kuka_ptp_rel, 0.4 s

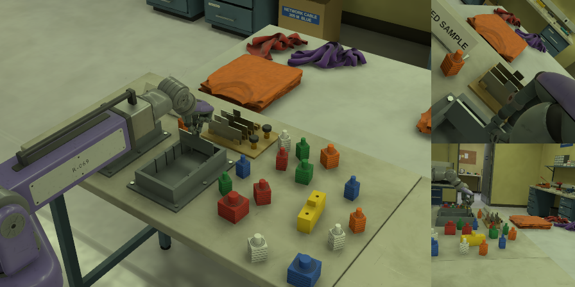R joints -18 93 54 12 -54 -17, 654 244 125, 4 4 -100, 85 53 6, 0, tips 16 42 121, 23 58 122, 6 55 122, -8 28 64, -17 31 56. Torso joints 652. Base. Camera 2 -1077 1115, 39 72 -58, 87 -50 -3

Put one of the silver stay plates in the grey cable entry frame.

PTP_REL {A1 0.05, A2 -0.17, A3 0.1, A4 0.06, A5 0.16, A6 -0.10}
